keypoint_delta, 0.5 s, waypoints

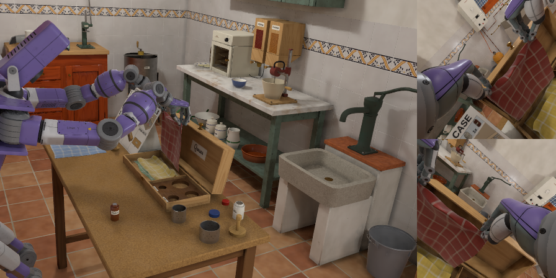R -70 605 1788, 24 96 14, 78 -27 57, 0, tips 14 34 124, 21 45 124, 5 45 124, -13 47 122. L -171 601 1954, 25 96 14, -97 26 -5, 0, tips 17 -44 124, 22 -56 127, 3 -45 124, -13 -47 122. Base. Camera 877, 3 35 93, 100 -8 0

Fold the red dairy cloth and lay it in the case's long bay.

R500500500t504530487i498484492m500492495 L500500500496501500504499500t503470484i498522490m503507495r500499500 B500500500
